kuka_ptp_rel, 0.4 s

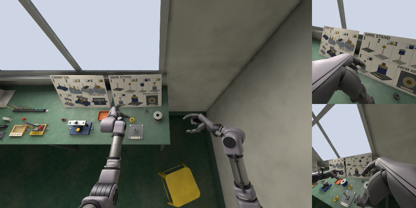R joints -7 22 119 65 -62 23, 441 -172 362, -7 82 -57, 100 9 0, 36, tips 15 11 124, 24 82 126, 5 44 74, -11 40 66, -27 38 59. L joints 10 -3 76 -6 -39 58, 590 236 201, 36 -47 -81, -74 -67 6, 72, tips 15 12 123, 26 -105 125, 5 -44 74, -11 -40 66, -27 -38 60. Torso joints 715. Base. Head 0 62. Camera 224 0 1010, 47 0 -88, 0 -100 0

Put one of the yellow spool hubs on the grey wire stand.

R: PTP_REL {A1 -0.02, A2 0.03, A3 0.13, A4 -0.04, A5 -0.03, A6 0.12}
R: GRIP(36.3)
L: PTP_REL {A1 0.02, A2 0.01, A3 0.29, A4 0.05, A5 -0.30, A6 -0.05}
SET_torso({t1 -36.2})
